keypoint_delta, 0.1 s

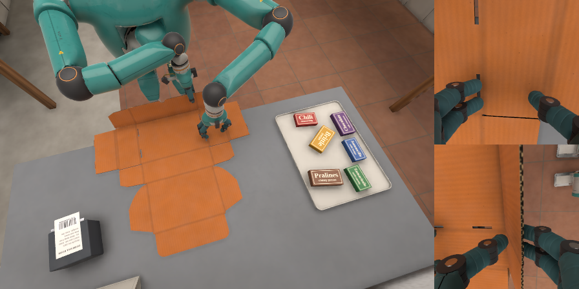R -111 685 505, 12 98 -14, -25 17 95, 10, tips 0 -7 145, 12 20 147, -12 21 146. L -19 720 371, -2 100 0, 96 2 26, 52, tips 0 34 145, 12 -36 147, -12 -34 147. Base. Camera 753, -1 92 40, 100 1 0

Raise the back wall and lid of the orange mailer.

R500500500499501505501499496t500500500i500495500m500500500 L527483487467506487480490490t500497500i500505500m500504500 B500500500
